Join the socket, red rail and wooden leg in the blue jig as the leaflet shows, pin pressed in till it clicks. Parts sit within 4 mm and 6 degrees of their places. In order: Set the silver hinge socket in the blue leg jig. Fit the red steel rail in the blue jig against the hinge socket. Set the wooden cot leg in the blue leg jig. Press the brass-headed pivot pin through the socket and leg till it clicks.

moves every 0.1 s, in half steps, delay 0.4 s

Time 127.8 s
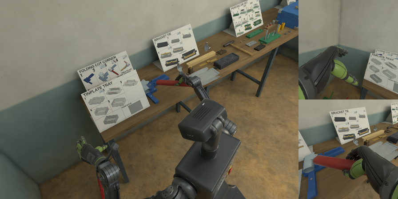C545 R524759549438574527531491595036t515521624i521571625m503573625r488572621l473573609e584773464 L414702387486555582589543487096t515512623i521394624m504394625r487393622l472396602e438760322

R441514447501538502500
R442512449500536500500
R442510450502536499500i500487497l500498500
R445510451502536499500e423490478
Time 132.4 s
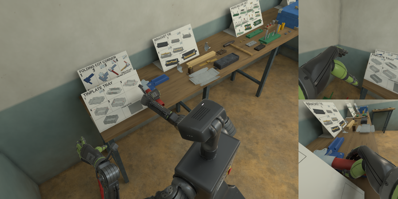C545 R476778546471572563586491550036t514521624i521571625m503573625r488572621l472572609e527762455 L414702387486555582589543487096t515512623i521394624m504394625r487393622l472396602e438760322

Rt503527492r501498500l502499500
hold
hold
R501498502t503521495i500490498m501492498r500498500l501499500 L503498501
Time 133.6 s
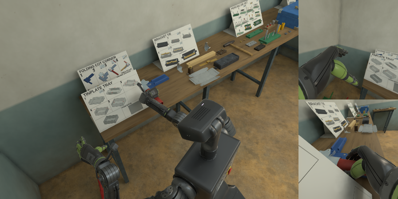C545 R474777549471572563586491550041t513518624i521573625m503575625r488575622l472575610e524756457 L414702387486555582589543487096t515512623i521394624m504394625r487393622l472396602e438760322

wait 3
R506484498t500493500i500508500m500507500r500508500l501507500
R508468494
R512446493t500494500m500506500l500505499
R514434492
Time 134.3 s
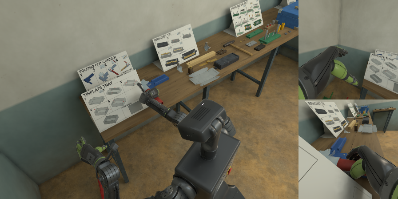C545 R474778549471572563586491549046t515516624i521577625m504578625r488578622l472580610e524757457 L414702387486555582589543487096t515512623i521394624m504394625r487393622l472396602e438760322

R513442495l500501500
R508464494e504492509
R506482498
hold
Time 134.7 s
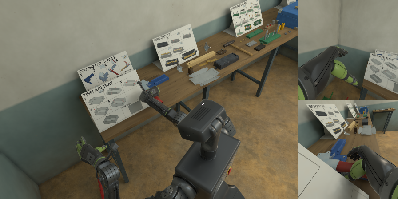C545 R475772548471572563586491550059t515510624i521585625m504584625r488585622l473586609e525757458 L414702387486555582589543487096t515512623i521394624m504394625r487393622l472396602e438760322

R502498499
hold
hold
R502490499e498490501 L502488499e500492500
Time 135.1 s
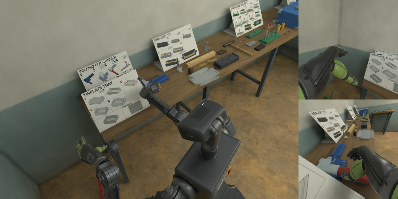C545 R477763547471572563586491550061t515509624i521585625m504585625r488585622l472588609e526756459 L414702387486555582589543487096t515512623i521394624m504394625r487393622l472396602e438760322

R502474499e498476501 L502474499e500478500
R502458499e498460501 L502458499e498462501
R502448499e496452502 L504448498e497452503
R502446499e496450502 L504446498e495448504
R504450498e498454501 L502450499e496452502
R504456498e498456501 L502456499e500458500
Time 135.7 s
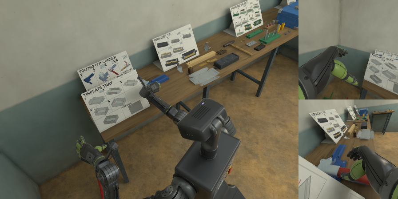C545 R477761547471572563586491550061t515509624i521585625m504585625r488585622l472587609e526754459 L414700387486555583589543487096t515512623i521394624m504394625r487393622l472396602e438758322

R502458499e498456501 L502458499e502460499
R502456499e498456501 L504456498e501460502
R504458498e498458501 L504458498e503462501
R504462500e500458500 L504462500e506466498
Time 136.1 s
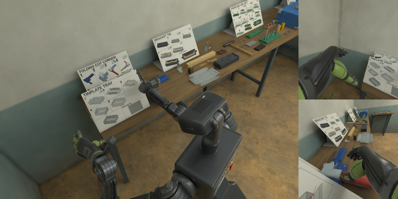C545 R477750547471572563586491550061t515509624i521585625m504585625r488585622l473587609e525744459 L414689387486555582589543487096t515512623i521394624m504394625r487393622l472396602e437747323

R503474501e499464498 L503474501e509476496
R502488499e499480498 L502486499
hold
L504498498
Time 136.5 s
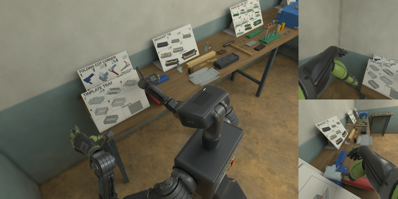C545 R477741547471572563586491550061t515509624i521585625m504585625r488585622l473587609e526735459 L414680387486555582589543487096t515512623i521394624m504394625r487393622l472396602e437738323

hold
hold
hold
B500496501
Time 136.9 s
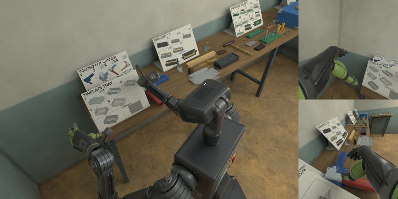C545 R477738547471572563586491550061t515509624i521585625m504585625r488585622l473587609e526731459 L414677387486555582589543487096t515512623i521394624m504394625r487393622l472396602e438735322

B501489502
B501481504
B501473506
B501466508
B502460509
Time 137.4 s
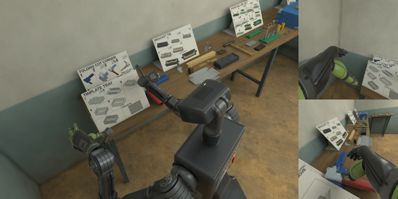C545 R477738547471572563586491550061t515509624i521585625m504585625r488585622l473587609e526731459 L414677387486555583589543487096t515512623i521394624m504394625r487393622l472396602e439735323

B503454510
B503449511
B503444512
B503440513
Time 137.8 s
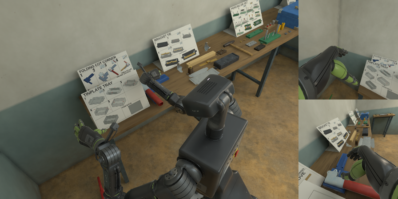C545 R480738555470572562586491551061t515509624i521585625m504585625r488585622l473587609e531731468 L420677393484555582590543488096t515512623i521394624m504394625r487393622l472396602e445735330

B504437514
R504498500 B504434515
B504432515
B504431515
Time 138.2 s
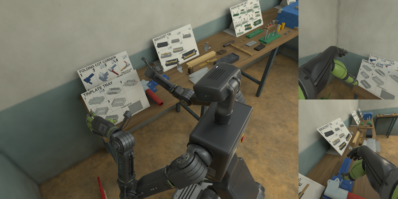C545 R486738570468572561584491554061t515509624i521585625m504585625r488585622l473587609e539731485 L431677407482555582590543491096t515512623i521394624m504394625r487393622l472396602e459735344

B504432515
B503433515
B503434514
B504437514
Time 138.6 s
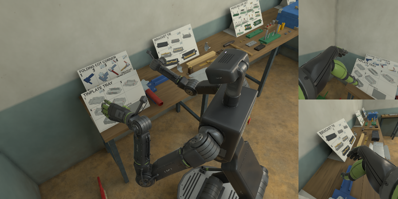C545 R493738591466572560581491557061t515509624i521585625m504585625r488585622l473587609e550731507 L445677425478555581590543495096t515512623i521394624m504394625r487393622l472396602e476735363

B504441513
B503445512
B502449511
B502455510
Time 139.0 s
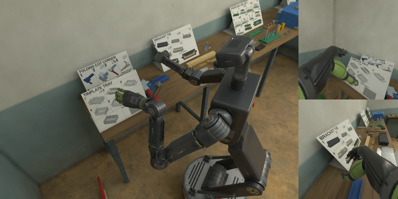C545 R499738612463572558579491561061t515509624i521585625m504585625r488585622l473587609e560731531 L459677444475555580590543499096t515512623i521394624m504394625r487393622l472396602e492735384

B502461509
B502468507
B501475505
B501483504
